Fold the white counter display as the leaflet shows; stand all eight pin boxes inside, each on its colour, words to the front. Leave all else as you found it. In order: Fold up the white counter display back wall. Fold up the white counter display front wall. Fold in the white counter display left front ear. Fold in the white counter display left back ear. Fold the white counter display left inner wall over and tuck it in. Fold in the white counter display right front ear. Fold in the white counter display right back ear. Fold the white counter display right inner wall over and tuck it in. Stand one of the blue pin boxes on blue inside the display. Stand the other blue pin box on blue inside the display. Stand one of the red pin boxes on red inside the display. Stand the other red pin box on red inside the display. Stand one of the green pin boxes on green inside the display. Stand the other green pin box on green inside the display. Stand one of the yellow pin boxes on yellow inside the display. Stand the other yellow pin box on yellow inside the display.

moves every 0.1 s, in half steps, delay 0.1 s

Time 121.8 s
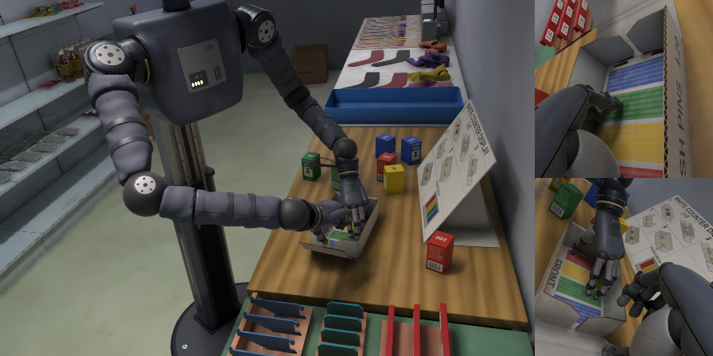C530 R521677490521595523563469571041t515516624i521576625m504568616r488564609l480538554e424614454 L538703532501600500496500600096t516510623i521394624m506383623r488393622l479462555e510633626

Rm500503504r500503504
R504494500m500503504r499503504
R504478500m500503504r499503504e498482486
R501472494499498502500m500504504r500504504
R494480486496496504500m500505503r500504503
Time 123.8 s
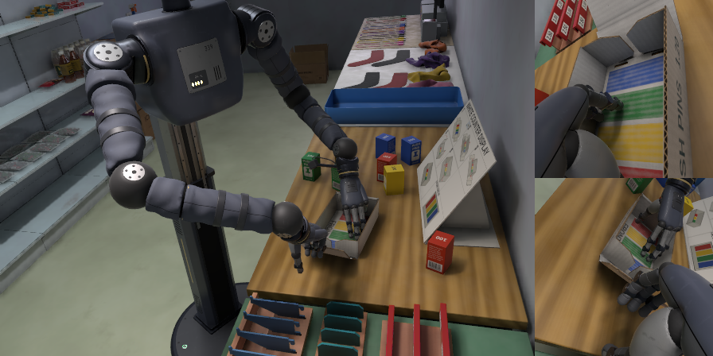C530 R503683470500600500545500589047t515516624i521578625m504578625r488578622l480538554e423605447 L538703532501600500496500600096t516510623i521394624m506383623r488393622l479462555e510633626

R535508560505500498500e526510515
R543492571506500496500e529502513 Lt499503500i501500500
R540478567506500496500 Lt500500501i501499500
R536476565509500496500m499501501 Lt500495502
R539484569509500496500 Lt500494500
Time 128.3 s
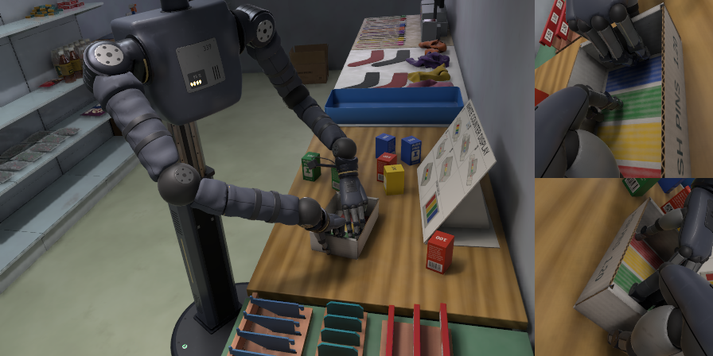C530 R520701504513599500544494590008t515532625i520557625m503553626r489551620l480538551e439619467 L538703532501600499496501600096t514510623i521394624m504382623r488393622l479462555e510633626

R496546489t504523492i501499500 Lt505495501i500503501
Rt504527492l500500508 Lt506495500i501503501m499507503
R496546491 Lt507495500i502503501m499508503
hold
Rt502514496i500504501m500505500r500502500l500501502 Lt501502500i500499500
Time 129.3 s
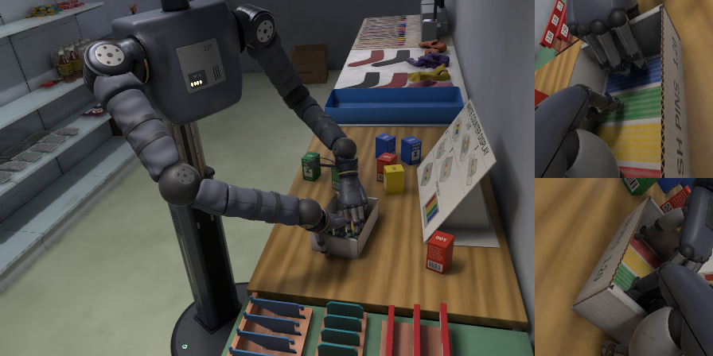C530 R521701505515599499544494590038t517515624i521568625m503568626r490564620l481539551e439619467 L538703532501600499497501600096t515510623i521397625m504383624r488393622l479462555e511633626

Rt497503501r499508501l497498508
Ri500502500l497499508
hold
Rt500502500
Rl501500508
Rl503501508
hold
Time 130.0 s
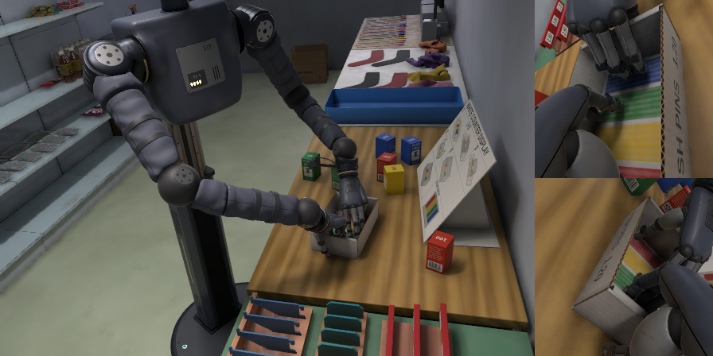C530 R521701505515599499544494589040t515518624i521574625m502573626r489571621l479538552e439619467 L538703532502600499497501600096t515510623i521397625m503384624r488393622l479462555e511633626

Rl502501508 Lt500503500i500497499
R491534487 L501524507t500500501i500494498
R491518487l500500508 L503516508t501495501i500493497
R495476488l498499508e503476477 L503492508i500494497
R498424490l497499505e500450451 L504462506t503498499i500499500
R503382499l497499498e498436443 L502428501t501504499i500501501m499505502
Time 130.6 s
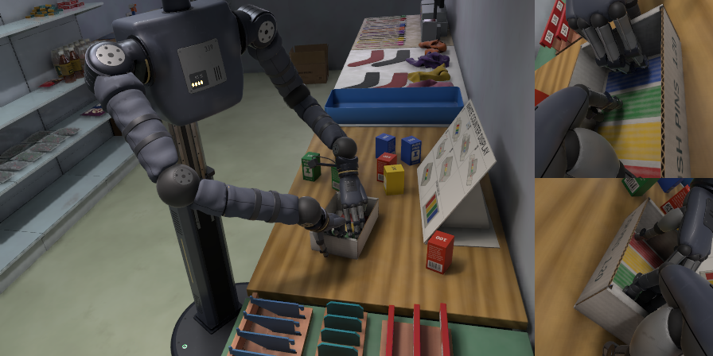C530 R520697503510599500545495589040t515518624i521574625m502573626r489571621l480538561e438614460 L538701533500600500497500600096t516507624i521392623m503389626r488393622l479462555e511632629

R493378501t500501500m501501499r499502501l499500495e493438447 L497408501t499505500e495490513
R483412489r499503501l500500495e485454459 L495412502t498504500i500502501e492498507
R477456470m501501499 L497426501e492500503
R465486446 L503450499e490506497
R451498428m501500500l500500499 L502476496e488508494
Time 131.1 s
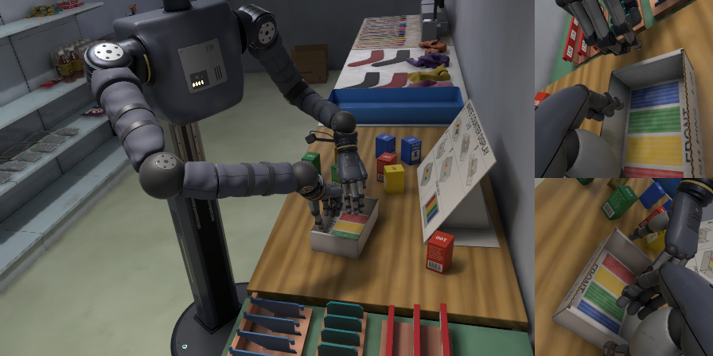C530 R516673499509600501545495589039t515519624i521574625m503574625r488574622l479538555e432603449 L538679534500600500497500600096t515511623i521394624m502392627r488393622l479462555e509631631

R439504417 L498492499e492506494
R435502416
R441502421
R451502433
R467502454
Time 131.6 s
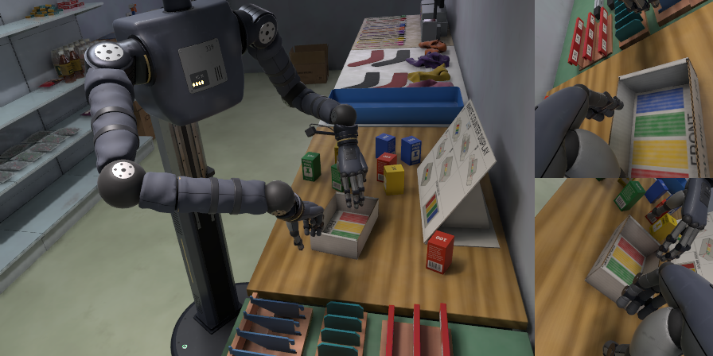C530 R501673477509600501545495589039t515519624i521574625m504574625r488574622l479538554e414601442 L538676533500600500497500600096t515512623i521394624m502392627r488393622l479462555e508631630

R483502476
R494502490
hold
hold
hold
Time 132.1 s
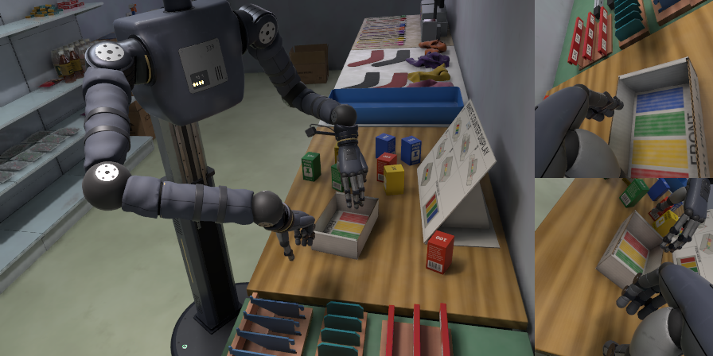C530 R497673472509600501545495589039t515519624i521574625m504574625r488574622l479538554e411601441 L538677533500600500497500600096t515512623i521394624m502392627r488393622l479462555e508631630

hold
hold
R496500503
hold
L500500500
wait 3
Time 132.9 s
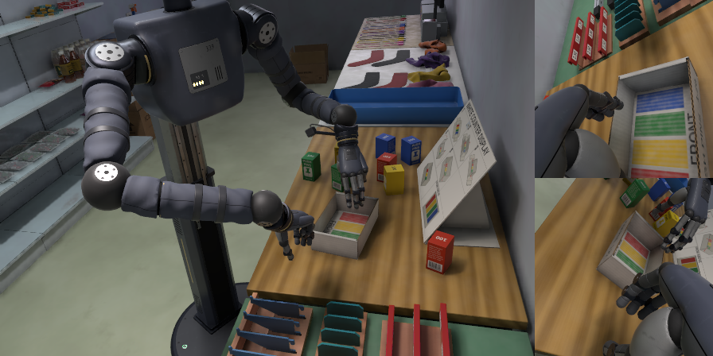C530 R497673472509600501545495589039t515519624i521574625m504574625r488574622l479538554e411601441 L538677533500600500497500600096t515512623i521394624m502392627r488393622l479462555e508631630

Li501500500m501500499r500505501
Li502500500m502500499r500528499l500500501
Li502500500m503501498r501560477l500499502
Li502500500m503501499r502557451l500499504
Lm503501499r505530451l500499504
Lr501507472
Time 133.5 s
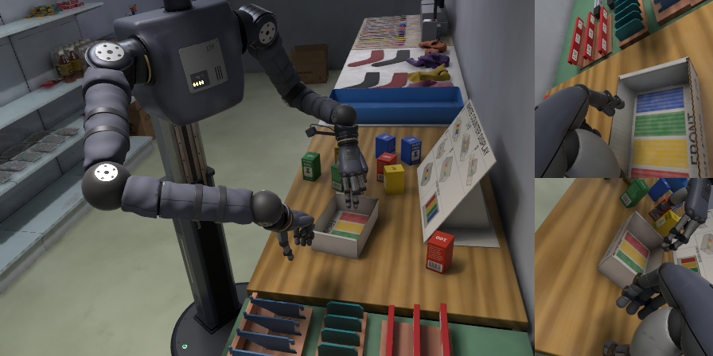C530 R497673472509600501545495589039t515519624i521574625m504574625r488574622l479538554e411601441 L538677533500600500497500600096t515512623i523394624m505394626r490458586l479462558e508631630

Lr500500490
Lr500499496
Lr500500497
L500496500t500494501i500510501m500507500
L500482500t500489501i500515501m500512500
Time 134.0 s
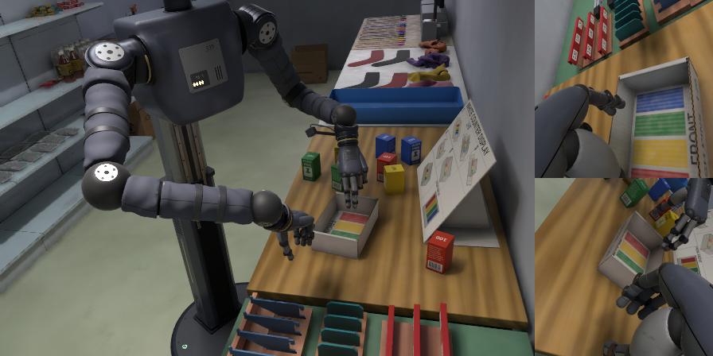C530 R497673472509600501545495589039t515519624i521574625m504574625r488574622l479538554e411601441 L538677533500600500497500600096t515512623i524395624m507394625r490459567l479461559e508631630

L504476502t500488501i500513500m500512500
L507484508500498500500t500489500i500504500m500511500
L518494522t500495500i500503500m500505500
L537500550500496500500t500499500m500501500
R500500500 L558502576500492500500t500495500i500505500m500502500r500500498l500500499
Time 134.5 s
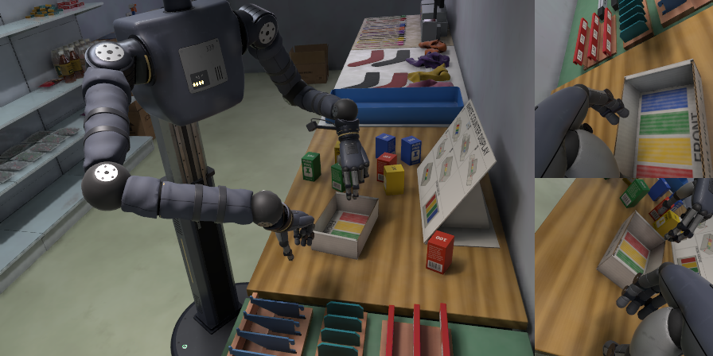C530 R497673472509600501545495589039t515519624i521574625m504574625r488574622l479538554e411601441 L541673537500600500496500600071t515496624i524411625m507410625r490460567l479461559e510628634

L574502593500490500500t500498500i500501500m500501500r500500499l500499500e506450559
L580500603500490500500t500494500i500502500m500504500r500500499
L582500604500488500500t500501500i500498500m500501500r500500501l500500501
L582500604500488500500
L582500604500490500500m500499500
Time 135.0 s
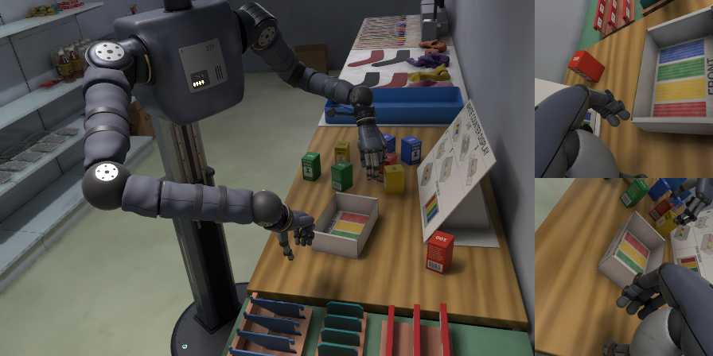C530 R497673472509600501545495589039t515519624i521574625m504574625r488574622l479538554e411601441 L562673564500600499485500599065t515493624i524412625m507413625r490460566l479461559e510616648

L582500604502490501500
L582502604503488499500
L582502604501488498500
L582500604500490500500
L583500602502490501500
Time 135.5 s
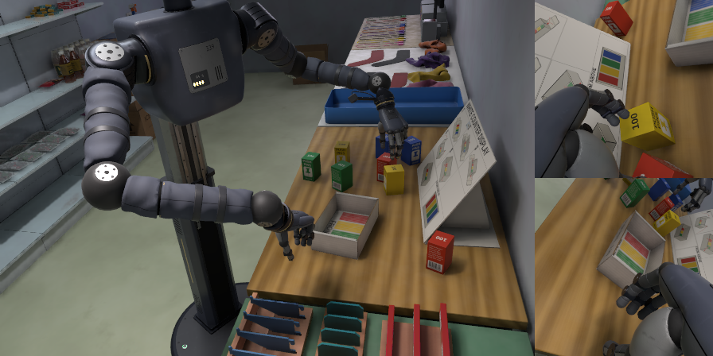C530 R497673472509600501545495589039t515519624i521574625m504574625r488574622l479538554e411601441 L585673593500600499475501597068t515495624i524411625m507412625r490460566l478461560e513611651

L583500602503490499500
L579502601501490498500
L569506589500490500500
L554510570502492501500
L532518543
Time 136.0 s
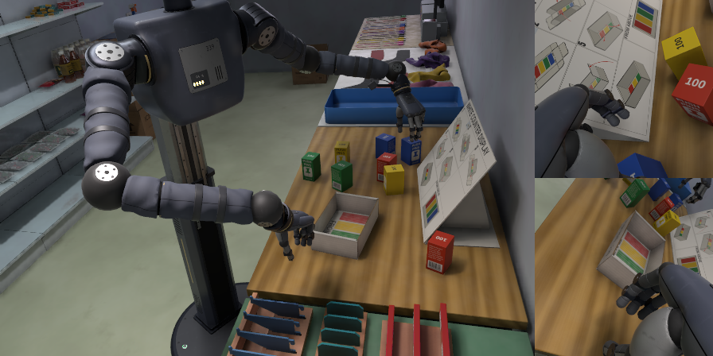C530 R497673472509600501545495589039t515519624i521574625m504574625r488574622l479538554e411601441 L606674619500600499467501594068t515495624i524411625m507412625r490460566l478461560e526607646

L514520521503498499500
L504512506
hold
hold
L500510500
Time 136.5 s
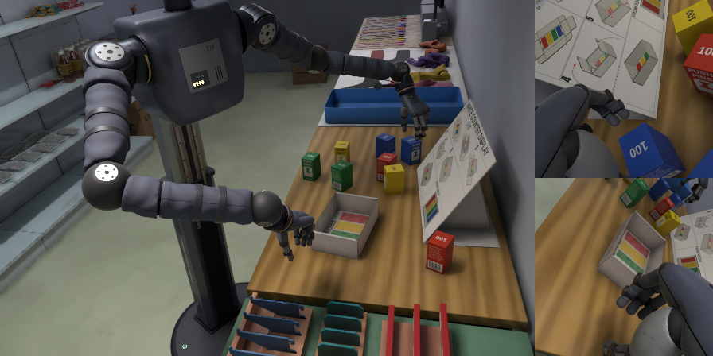C530 R497673472509600501545495589039t515519624i521574625m504574625r488574622l479538554e411601441 L609677623500600500465500594068t515495624i524411625m507412625r490460566l478461560e528607644

L500520500
L500528500
L500530500
L500522500
L500514500
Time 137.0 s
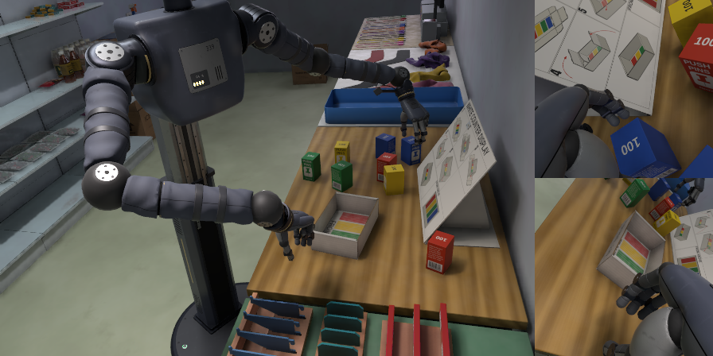C530 R497673472509600501545495589039t515519624i521574625m504574625r488574622l479538554e411601441 L609683623500600500465500594068t515495624i524411625m507412625r490460566l478461560e530609640

hold
hold
hold
L500502500t500495500i500505500m500505500
L500504500
Lt500495500i500505500m500505500
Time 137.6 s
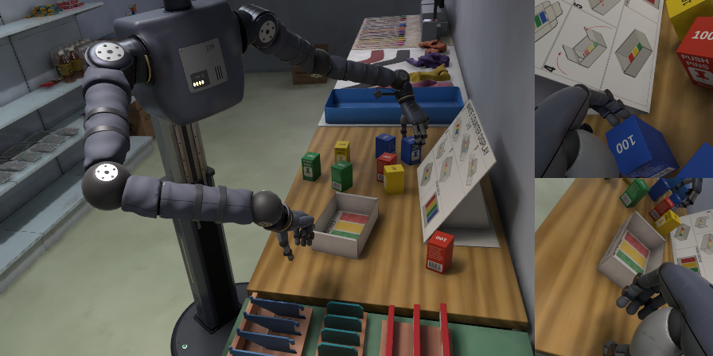C530 R497673472509600501545495589039t515519624i521574625m504574625r488574622l479538554e411601441 L609685623500600500465500594063t515492624i524414625m507415625r490460566l478461560e531610639

Lt500496500i500505500m500505500
L500500500t500496500i500505500m500505500
Lt500496500i500505500m500505500
Lt500501500i500501500m500501500
Lt500496500i500501500m500502500r500500499l500500499
Lt500490499i500503500m500504499r500500497l501500497
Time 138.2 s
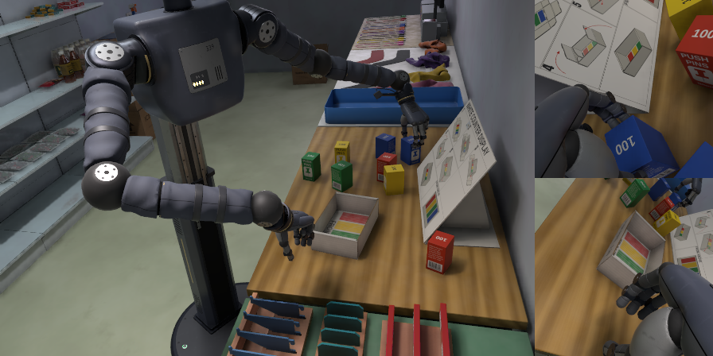C530 R497673472509600501545495589039t515519624i521574625m504574625r488574622l479538554e411601441 L609685623500600500465500594054t515489625i524420625m507420626r490460566l478461560e531610639

L500496500t501487499i499505500m500505499
L498482499r500500497l501499497
L496462498t501488499i499507499m500507498r500500497e485494521
L492422489500506500500r500500497l500500498e479480537
L482390473500516500500i500507499r500500497l500500498
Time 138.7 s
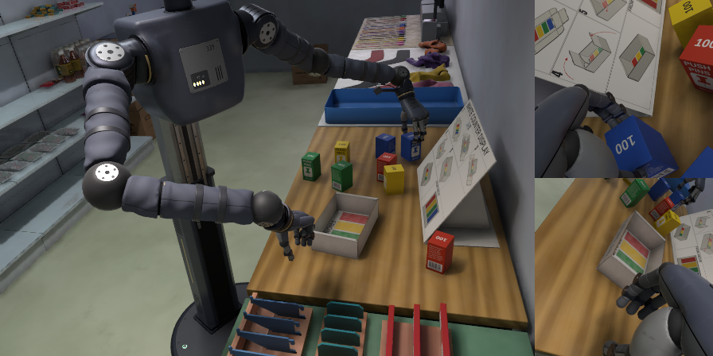C530 R497673472508600501545495589039t515519624i521574625m504574625r488574622l479538554e411601441 L608679623500600500466500594051t515487624i523421625m507421625r490460562l479460556e529609642

L465392444500534500500r500500497l500500498
L447418419500548500500
L439454404500556500500m499506499r500499498l500499498
L433484397499560502500
L434498392499562502500e523502480
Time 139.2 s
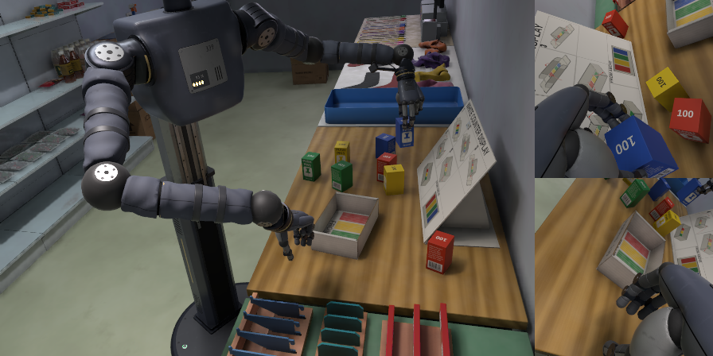C530 R497673472508600501545495589039t515519624i521574625m504574625r488574622l479538554e411601441 L594657601501600501511499599051t515487625i524421625m506421625r490460558l478459552e527601650

L432500391499564502500r500499499l500499499e531504473
L431500393497564501500
L433500394497564501500
L434500392499562502500m500506499r499499499e545512447
L434500392499562502500e542528431
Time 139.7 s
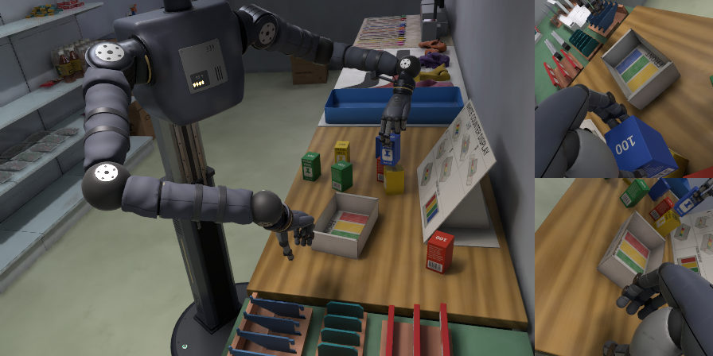C530 R497673472509600501545495589039t515519624i521574625m504574625r488574622l479538554e411601441 L575658572500600501565499576051t515487625i524421625m506421625r490458557l478458551e537602640

L432500391497562501500e535542417
L434498392497562501500e530546405
L433498394500562500500e527546395
L433498394500562500500e529532389
L431498393497562501500e536506388
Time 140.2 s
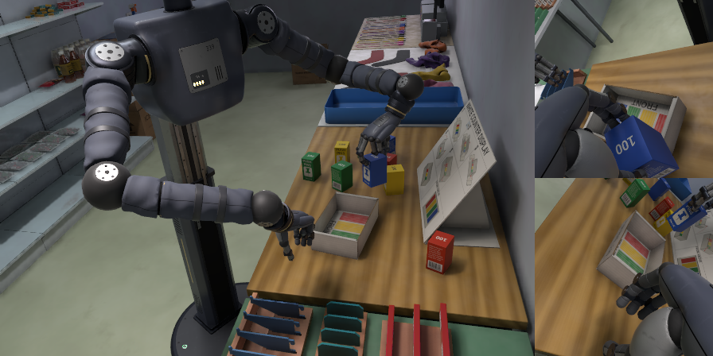C530 R497673472508600501545495589039t515519624i521574625m504574625r488574622l479538554e411601441 L556658542500600501597500526051t515487625i524421625m506421625r490458556l478458551e546613613

L431498393497562501500e540484386
L433500394500562500500e536474377
L433500397500560500500e526468370
L439498408500554500500e511472378
L449498425500546500500e502472394
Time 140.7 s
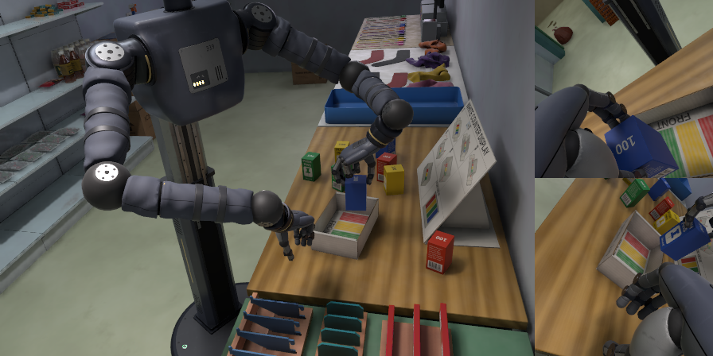C530 R497673472508600501545495589039t515519624i521574625m504574625r488574622l479538554e411601441 L538658514500600501595500469051t515487625i524421625m506421625r490458556l478458551e553606579

L466500452499530502500e499476430
L485498477497514501500e499484466
L496500494498506499500t500487498r500499499e501492489
L498500499
hold
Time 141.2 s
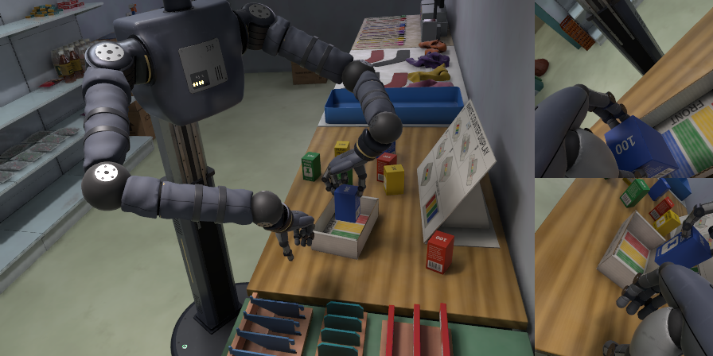C530 R497673472508600501545495589039t515519624i521574625m504574625r488574622l479538554e411601441 L534658507501600500589500454051t515487624i524421625m506421625r490457556l478458551e553603569

hold
L497506501
L497516501503500499500
L497526501
L498534499
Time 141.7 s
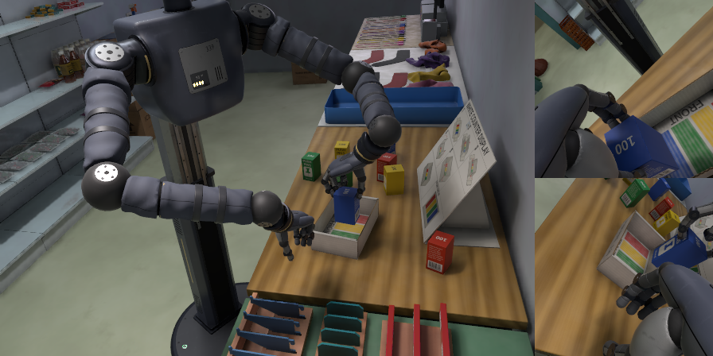C530 R497673472509600501545495589039t515519624i521574625m504574625r488574622l479538554e411601441 L533661507501600501589500455051t515487624i524421625m506421625r490457556l478458551e552604568

L500544500
L501550498
L502552496
L503552495
L504552493
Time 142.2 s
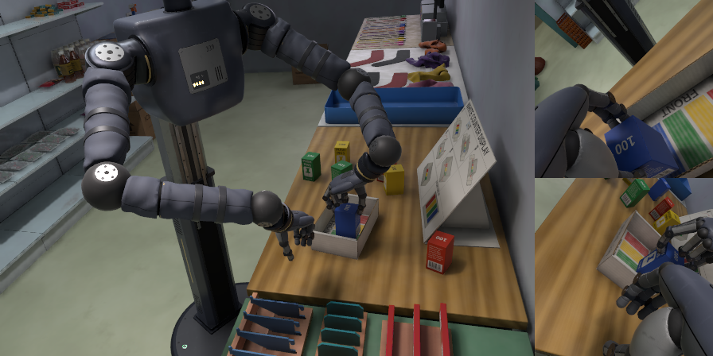C530 R497673472509600501545495589039t515519624i521574625m504574625r488574622l479538554e411601441 L534675506501600501589500454051t515487624i524421625m506421625r490457556l478458551e549608565

L504548493
L502538496
L501526498
L500514500
hold
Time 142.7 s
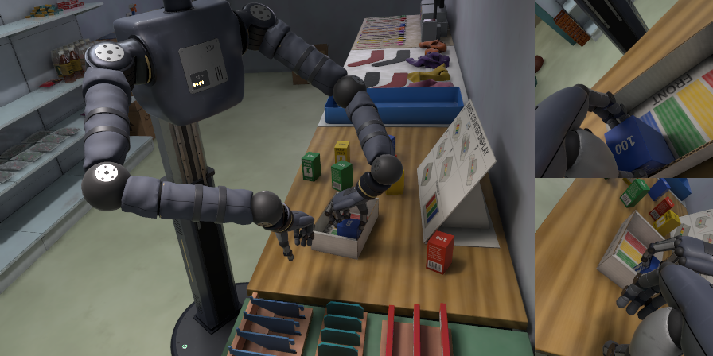C530 R497673472509600501545495589039t515519624i521574625m504574625r488574622l479538554e411601441 L534684505501600501589500454051t515487624i524421625m506421625r490457556l478458551e545611562

hold
hold
L500500500t500494500i500503500m500503500
L500502500t499500500i500501500m500501500
L500502500t500501500i500498500m500499500
Lt500502500i500497500m500497500
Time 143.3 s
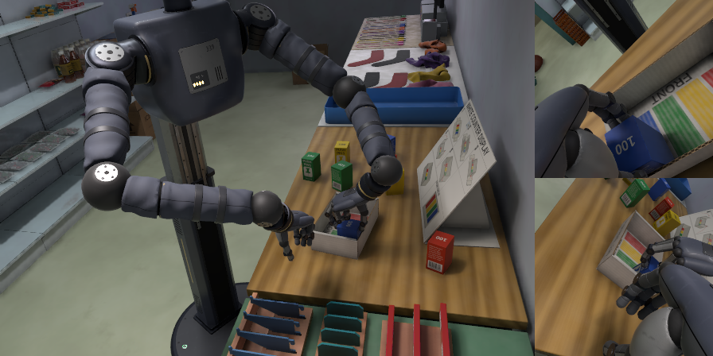C530 R497673472509600501545495589039t515519624i521574625m504574625r488574622l479538554e411601441 L534684505501600501589500454053t514489624i524421625m506421625r490457556l478458551e545611562

Lt500503500i500496500m500496500
L500496500
L500480500t500501500i500498500r500500501l500500501
L502462501m500499500r500500503l501502503
L503450508500502500500r500501503l500501503
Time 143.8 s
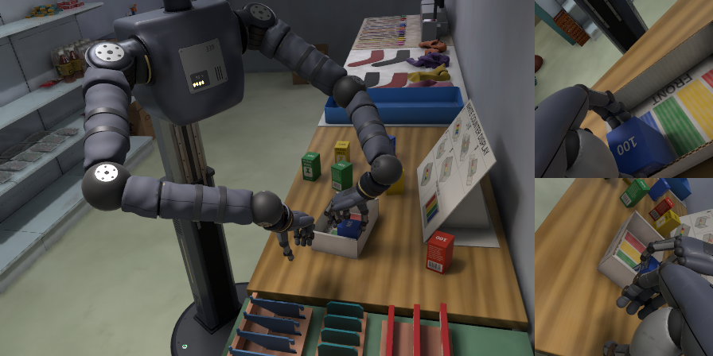C530 R497673472509600501545495589039t515519624i521574625m504574625r488574622l479538554e411601441 L534683505501600501589500455060t514491624i524417625m506417625r490457556l478458551e546610563

L506450519r500502506l501502505
L520468548499504502500t501499500r500501504l500500503
L533490577499508502500r500500504l500500503
L542500602500510500500r500500502l500500502
L547500616500510500500r500500502
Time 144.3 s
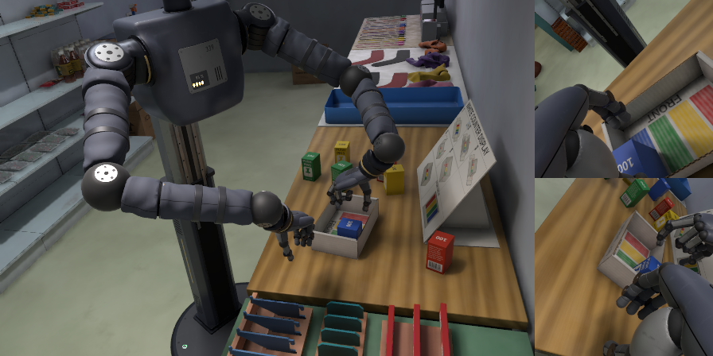C530 R497673472509600501545495589039t515519624i521574625m504574625r488574622l479538554e411601441 L540673517501600500587499450060t515491624i524416625m506416625r490459563l478460557e554605579

L549500621502510501500r500500502l501500501
L549500621502510501500l501500501
L549500619500512500500r500501501
L549500619500512500500r500501501l500501501
L551500620502510501500
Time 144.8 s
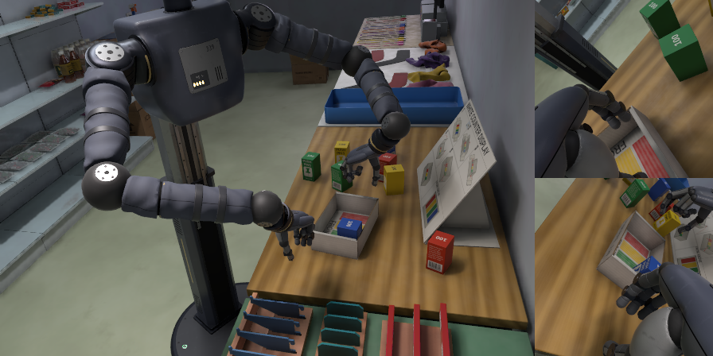C530 R497673472509600501545495589039t515519624i521574625m504574625r488574622l479538554e411601441 L553673551501600500581499442059t515491624i524416625m506416625r490459566l479460559e557597607

L551500620502510501500
L549500619500512500500
L549500621500512500500
L549500621502510501500
L549500619502510501500
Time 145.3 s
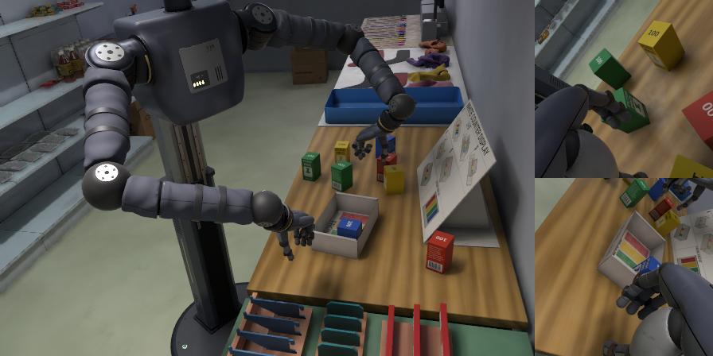C530 R497673472509600501545495589039t515519624i521574625m504574625r488574622l479538554e411601441 L567673584500600500575500433059t515491624i524416625m506416625r490460566l478461560e554585627

L550500617500510500500
L549500619500512500500
L549500619500512500500
L549500617500510500500
L543502605501510498500
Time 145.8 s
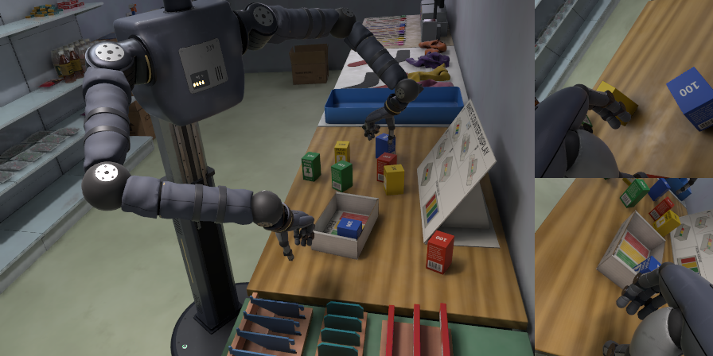C530 R497673472509600501545495589039t515519624i521574625m504574625r488574622l479538554e411601441 L581673618500600500567500426059t515491624i524416625m506416625r490460566l478461560e550576637

L536508588501508498500
L523516556500506500500
L512520529
L504514511
hold
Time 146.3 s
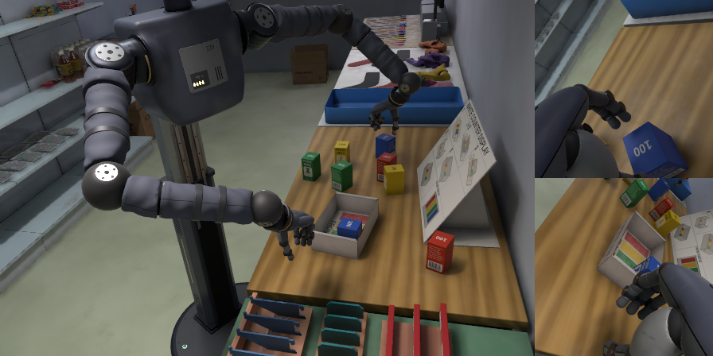C530 R497673472509600501545495589039t515519624i521574625m504574625r488574622l479538554e411601441 L588677635500600499563500423059t515491624i524416625m506416625r490460566l478461560e550576637

hold
hold
hold
L501510498t500504500i500496500m500496500
L501520498
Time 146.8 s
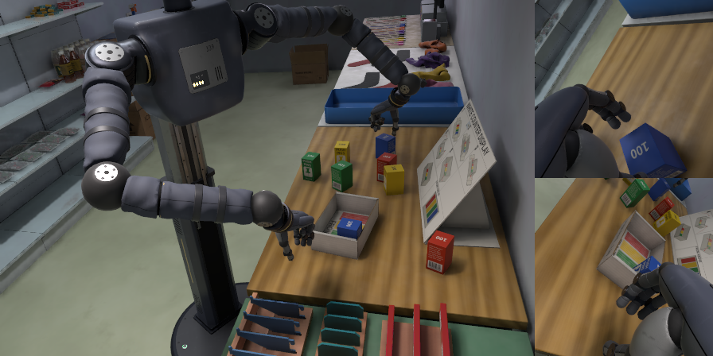C530 R497673472509600501545495589039t515519624i521574625m504574625r488574622l479538554e411601441 L588677635500600500563500423060t515491624i524416625m506416625r490460566l478461560e550577637

L498526499
L497528501
L499524502i500499500m500499500
L500516500
hold
